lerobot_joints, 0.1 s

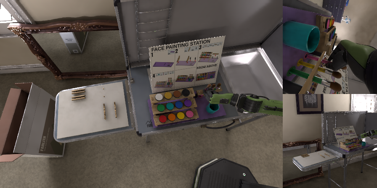R joints -13 48 103 -22 -24, 522 -447 896, 62 -66 -42, 73 68 2, 0, tips 15 35 125, 16 56 126, 7 45 63, -11 43 55. Torso joints 717. Base. Camera 712 29 1691, 17 -37 -91, -93 -37 -2
{"j1.pos": -13.0, "j2.pos": 47.6, "j3.pos": 102.9, "j4.pos": -21.8, "j5.pos": -23.7, "grip.pos": 0, "thumb_x.pos": 15.1, "thumb_y.pos": 35.2, "thumb_z.pos": 124.6, "index_x.pos": 16.0, "index_y.pos": 56.0, "index_z.pos": 125.8, "middle_x.pos": 6.7, "middle_y.pos": 44.9, "middle_z.pos": 62.7, "ring_x.pos": -10.7, "ring_y.pos": 43.2, "ring_z.pos": 55.3, "t1.pos": 717.4, "forward.pos": 0.0, "left.pos": 0.0, "turn_left.pos": 0.0}

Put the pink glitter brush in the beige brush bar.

{"j1.pos": -12.8, "j2.pos": 47.1, "j3.pos": 102.3, "j4.pos": -21.3, "j5.pos": -24.3, "grip.pos": 0, "thumb_x.pos": 17.8, "thumb_y.pos": 53.2, "thumb_z.pos": 118.6, "index_x.pos": 19.1, "index_y.pos": 39.4, "index_z.pos": 119.0, "middle_x.pos": 6.7, "middle_y.pos": 44.8, "middle_z.pos": 62.4, "ring_x.pos": -10.8, "ring_y.pos": 43.2, "ring_z.pos": 55.2, "t1.pos": 717.4, "forward.pos": 0.0, "left.pos": 0.0, "turn_left.pos": 0.0}
